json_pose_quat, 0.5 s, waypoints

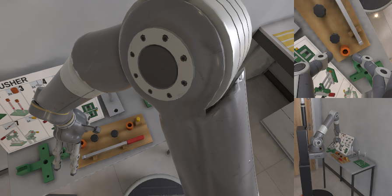R 378 374 117, -1 -1 -100, -96 28 0, 46, tips 0 -36 176, 30 125 157, 0 33 178, -30 124 157. Base. Camera 169 170 804, 49 -8 -87, -4 -100 7
{"arm": {"position": [0.378, 0.374, 0.117], "rotation": [0.006, 0.598, -0.802, 0.002], "gripper": 0.046, "thumb": [0.000, -0.036, 0.176], "index": [0.030, 0.125, 0.157], "middle": [0.000, 0.033, 0.178], "ring": [-0.030, 0.124, 0.157]}, "base": [0.000, 0.000, 0.000]}

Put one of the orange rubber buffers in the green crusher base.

{"arm": {"position": [0.372, 0.399, 0.085], "rotation": [0.000, 0.609, -0.793, 0.002], "middle": [0.000, 0.034, 0.178], "ring": [-0.030, 0.125, 0.157]}}
